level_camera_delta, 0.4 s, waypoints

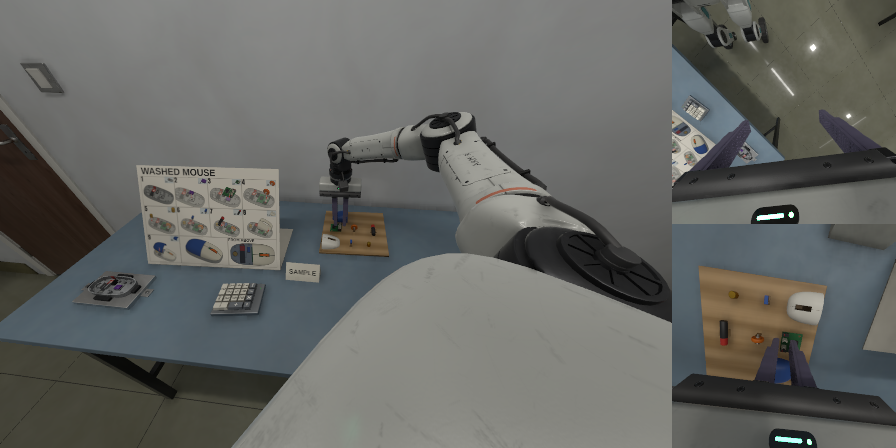R 14 504 616, 0 100 1, -100 0 7, 19. L -550 132 -64, 0 100 0, -61 0 -79, 128. Base. Head -52 40. Camera 552, 0 64 77, 100 0 0

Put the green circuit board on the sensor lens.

R499508500499501500500 L500500500 B500500500 E501500
